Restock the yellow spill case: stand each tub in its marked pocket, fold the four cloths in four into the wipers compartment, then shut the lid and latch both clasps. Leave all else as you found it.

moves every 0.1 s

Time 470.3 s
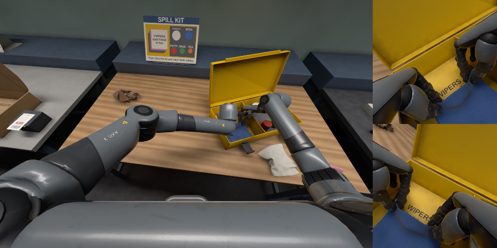C555 R584651359481594472465520591002t515541623i524554626m506564622r486543557e603600261 L561652352530594484512480403000t516462624i524447626m506447622r486458556e468577301 E500555

R498506507503500501500 L497506507504500501500
R498506508503500501500 L497506508504500501500
R498505508504500501500 L497506508504500501500
R498505508504500501500 L497505509504500501500e503497500
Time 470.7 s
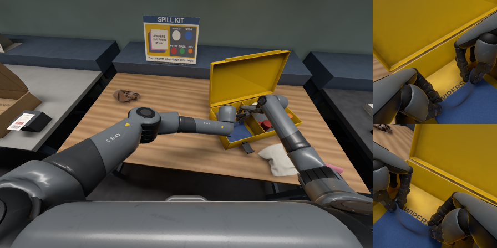C555 R583654363479595477464515592002t515541623i524554626m506564622r486543557e601601263 L560655355529595490513486402000t516462624i524447626m506447622r486458556e469578300 E500555

R498504508504500501500 L497504509504500501500e503493501
R497503509504500501500 L497503509504500501500e503494501
R497503508504500501500 L497503508503500501500e503496500
R497502508504500501500 L496502509503500501500
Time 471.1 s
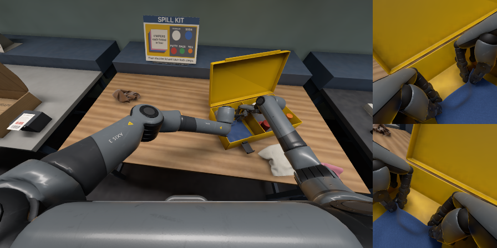C555 R582655366477596482464509593002t515541623i524554626m506564622r486543557e600602264 L558656359527596494513491401000t516462624i524447626m506447622r486458556e471576301 E500555

R498502508504500501500 L497502509504500501500
R498502509503500501500 L497502509504500501500
R498502509503500501500 L497502508504500501500
R498501508504500501500 L497502508503500501500
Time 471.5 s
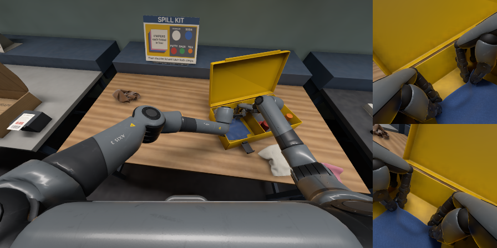C555 R581656370476596486464504593002t515541623i524554626m506564622r486543557e598602266 L557657363526597499513496401000t516462624i524447626m506447622r486458556e472576300 E500555

R498501506 L498502506503500501500
L498501503
R500500501501500500500
hold
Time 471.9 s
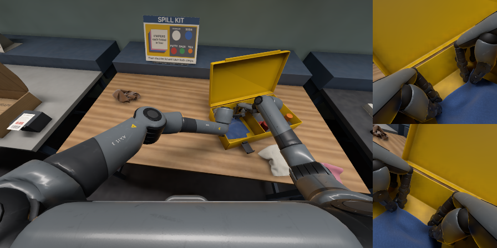C555 R580656372475596489464501593002t515541623i524554626m506564622r486543557e597602267 L557657364525597502513499401000t516462624i524447626m506447622r486458556e473577300 E500555

hold
R500500499 L500500500
Rt503509496i499491497m500500501r500499502 L500499500t502490496i499508497m500499500r500500502
R501499498t502496499i500504499m500501502r500498506 L500499499t501502499i500495500m500492502r500502506
R500499498t502487500i501512500m500502502r500499507 L501499499t501510500i501493498m500488502r500501507
R500499498t501486501i501512499r500499506 L501499499t500512501i501485500m500489502r500501506
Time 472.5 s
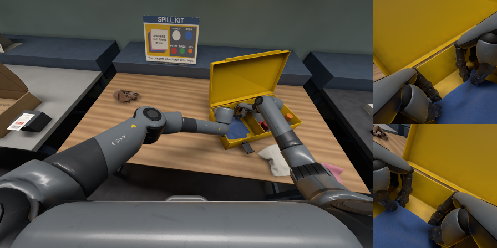C555 R580656371475596489464501593009t517537623i524558625m506565624r487541562e598602266 L557657364525597502513499401006t517464623i524444625m506440624r487459562e473577299 E500555

Ri501510499r500499505 L501498498i501488499r500501505
R499499499t500496500i500504499 L501498499i501494500
R499498499i500501500 L501498499t500501500
R500497498 L501497499
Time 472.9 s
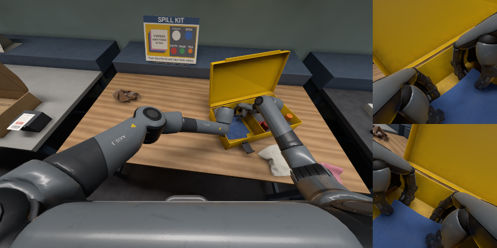C555 R580656371475596489464501593023t517527623i525567625m506566624r487540567e598602265 L557656364525597502513499401023t516473624i525433625m506434624r487460567e473577300 E500555

R500495498 L500494498
R500491498 L500488498
R500486498 L501483497
R500482497 L502481497e494487507
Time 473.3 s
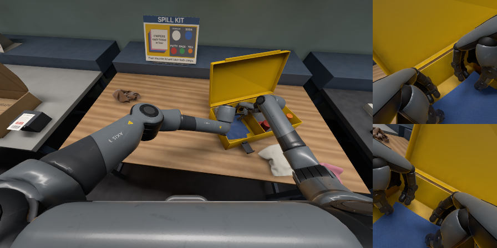C555 R580652370475596489464501593023t517527623i525567625m506566624r487540567e599602264 L558652363525597502513499401023t517473624i525433625m506433624r487460567e470574301 E500555

R500481496 L501480497
R501481496 L502480496
R500481496 L501480496
R500480497 L501480496
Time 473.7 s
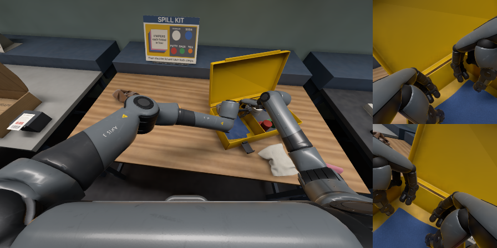C555 R581644368475596489464501593023t517527623i525567625m506566624r487540567e602601262 L558643361525597502513499401023t517473624i525433625m506433624r487460567e468570304 E500555

R501480497 L501480497
R501481497 L500481496
R500482496 L498481496500501501500e492487505
R501481495 L494481496501501501500e492486507
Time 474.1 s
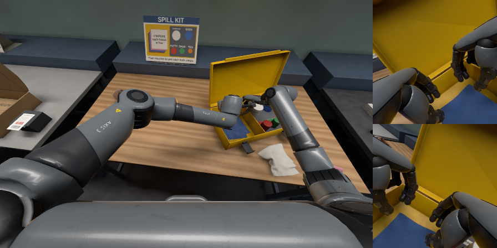C555 R581636367475596489464501593023t517527623i525567625m506566624r487540567e604599261 L558635360525597502512499401023t517473624i525433625m506433624r487460567e465565307 E500555

R502481495 L491482496501501501500
R502482494 L488484496501501502500
R501482493 L486487496501501503500
R502482493 L484489496502501503500
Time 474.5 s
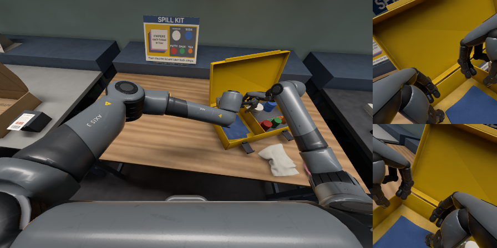C555 R582628364476596489464501593023t517527623i525567625m506566624r487540567e606598259 L553628358522597503511501401023t517473624i525433625m506433624r487460567e459561309 E500555

R503482492 L482490496502502503500
R503484492 L476490495502502504500e477489504
R503485492 L471489494503502505500e475486504
R502486492 L466487493504503505500e470486503
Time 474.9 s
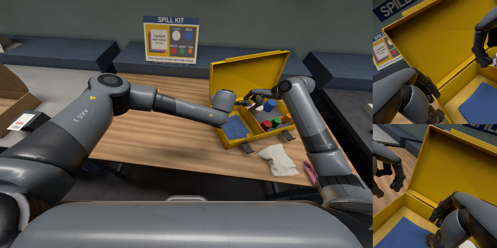C555 R583622361475596489464501593023t517527623i525567625m506566624r487540567e609596257 L545624356518598506509505400023t517473624i525433625m506433624r487460567e450556311 E500555

R501486492501500500500 L463486492504503506500e466483501
R500487493 L462485493503503506500
R500487492502500500500 L461485493503503507500
R499487492503500500500 L461486494504502506500
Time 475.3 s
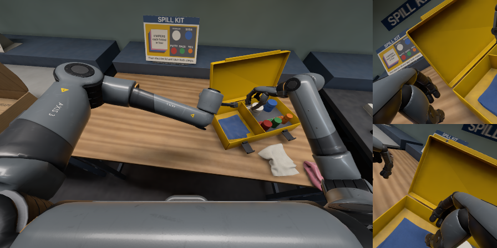C555 R584615358476597491464499593023t517527623i525567625m506566624r487540567e611595254 L527617353509599512503512401023t517473624i525433625m506433624r487460567e435550310 E500555

R497488492504499500500 L461488496504502506500e469484494
R496490492505499499500 L459489498504501505500e468485491
R495492493505499499500e498505491 L459489500505500504500e468487489
R495493494505499500500 L459491502505499503500e469491487
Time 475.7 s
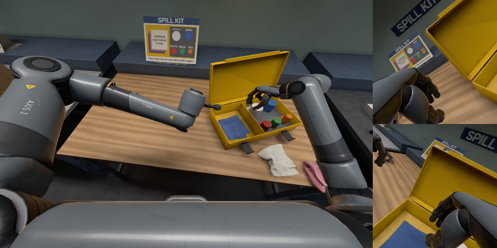C555 R582611355477597498463493593023t517527623i525567625m506566624r487540567e611597250 L509613352502598519500519402023t517473624i525433625m506433624r487460567e421544307 E500555

R494493495505499500500 L460491505505498503500e468492486
R495492495505499499500 L460492507505498503500e469493484
R495493494505499499500 L460494508505497502500e470494483
R495494494505500500500 L459495509505497501500e471494481
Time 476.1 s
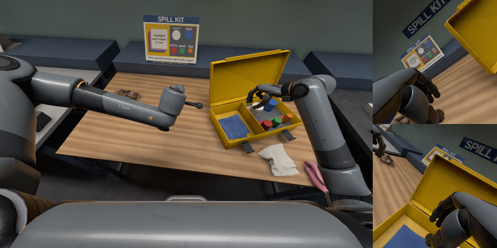C555 R580607353477597504462487592023t517527623i525567625m506566624r487540567e610598246 L494608354499597526502526403023t517473624i525433625m506433624r487460567e408540300 E500555

R495493495505500500500 L459494509505497501500e474495480
R495494495505499499500 L459495509506496501500e474497479
R495493495505499499500 L460495510506496500500e478496479
R495493494505499500500 L460495510505497500500e478495477
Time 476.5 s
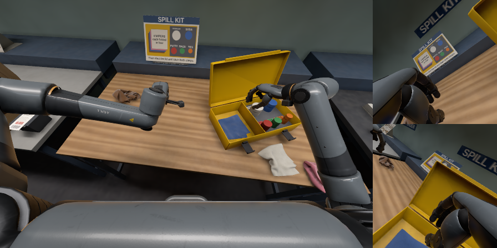C555 R578604350478597513461480590023t517527623i525567625m506566624r487540567e610600242 L474606359496594535507535407023t517473624i525433625m506433624r487460567e397539291 E500555

R495493494505499500500 L460494510505497501500e479496477
R495493494505499499500 L459495510506496501500e481498477
R495493495505499499500 L459495510506496501500e484497478
R495494495505499500500 L460495510506497500500e485497477
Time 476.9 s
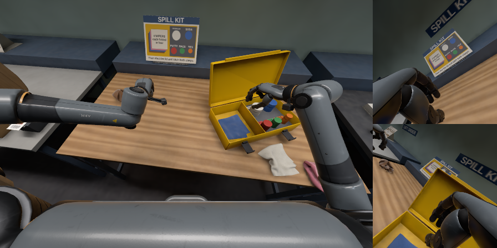C555 R576601348479596520460473587023t517527623i525567625m506566624r487540567e609601239 L456604364493591542511542410023t517473624i525433625m506433624r487460567e388537281 E500555

R495494495505499500500 L460494510506497500500e487495478
R495493494505500499500 L460495509506496501500
R495493494505500499500 L460495510506496501500
R495493495505499500500 L461495510506497500500
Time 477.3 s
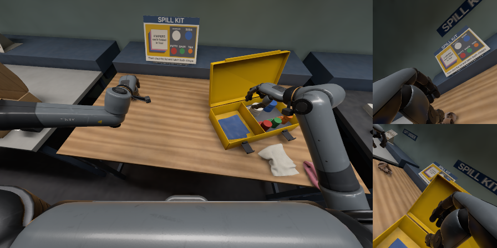C555 R574598346480594527459467585023t517527623i525567625m506566624r487540567e607603235 L438602368490586549515550415023t517473624i525433625m506433624r487460567e383536271 E500555

R495493495505499500500 L463495509505497500500
R495494494505499499500 L468495508504497501500
R495494494505499499500 L474496507504498501500
R496494495505499500500 L481497505503499500500
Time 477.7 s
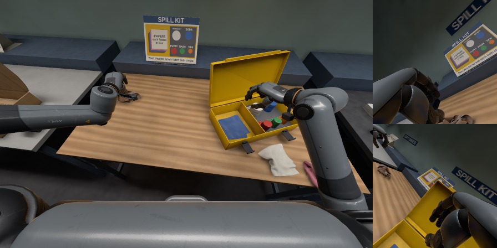C555 R572595344480592534457461581023t517527623i525567625m506566624r487540567e606604231 L424599372487583554518556419023t517473624i525433625m506433624r487460567e380536265 E500555

R497496497504499500500 L488498503502499500500
R498498498 L494499501
hold
R500500500
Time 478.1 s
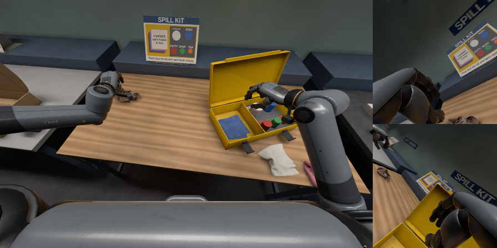C555 R571594343480591537457458580023t517527623i525567625m506566624r487540567e605604230 L421599373487582556518557420023t517473624i525433625m506433624r487460567e379535264 E500555

hold
L500501500t500503500i500498500m500497500
L497503503t500507500i501493500m500493500
L494505506501500500500
L489509510502500500500
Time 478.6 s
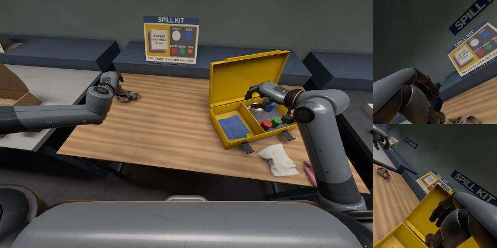C555 R571594343480591537457458580023t517527623i525567625m506566624r487540567e605604230 L419600374487582556519558420034t516478624i526427625m506428624r487460567e380536264 E500555

L485513513502501500500
L482517517503501500500e502506508
L479518520504501501500e504508512
L478519521503501501500
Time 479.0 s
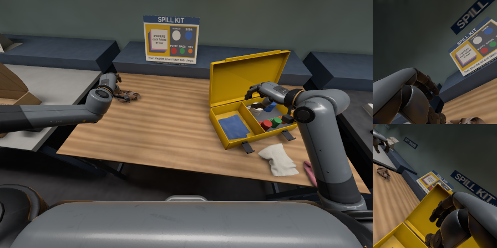C555 R571594343480591537457458580023t517527623i525567625m506566624r487540567e606604230 L412607381487579560517561423037t516480624i526426625m506427624r487460567e381539268 E500555

L477520520503501501500
L477520520504501500500
L478519519504501500500
L481516517503501501500
